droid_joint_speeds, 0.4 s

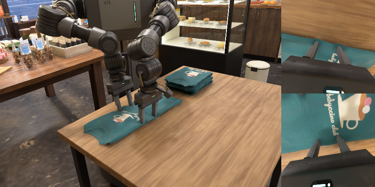R joints 90 9 -114 98 -58 -12 -39, 513 -42 18, 17 13 -98, 59 -81 -1, 54. L joints 87 -11 -123 36 -67 28 -2, 628 41 16, -6 -4 -100, 58 -81 0, 59. Torso joints 719. Camera 1409 -82 509, -89 11 -44, 15 99 -6

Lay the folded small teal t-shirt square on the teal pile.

[0.00, 0.01, 0.00, -0.01, 0.00, 0.00, -0.01, 0.59, -0.01, -0.05, -0.06, -0.08, 0.01, 0.07, -0.02, 0.58, 0.000]
